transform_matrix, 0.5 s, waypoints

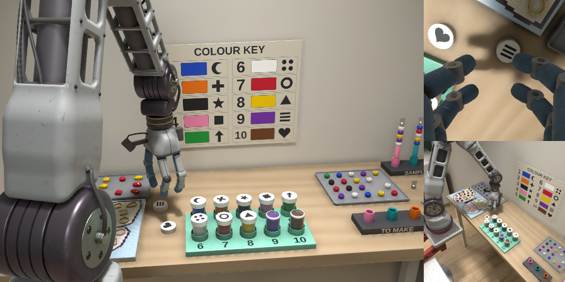R 686 -133 73, 0 -1 -100, 90 44 0, 37, tips 18 -26 147, 18 27 147, -18 26 147, -18 -26 147. Camera -156 -170 537, 92 -8 -39, -10 -99 -3
matrix: -0.440 0.898 0.004 0.686 0.898 0.440 -0.006 -0.133 -0.007 0.001 -1.000 0.073; gripper: 0.037; thumb: 0.018 -0.026 0.147; index: 0.018 0.027 0.147; middle: -0.018 0.026 0.147; ring: -0.018 -0.026 0.147

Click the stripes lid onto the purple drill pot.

matrix: -0.230 0.973 0.007 0.700 0.973 0.230 -0.005 -0.115 -0.006 0.005 -1.000 0.042; index: 0.018 0.026 0.147; ring: -0.018 -0.026 0.146
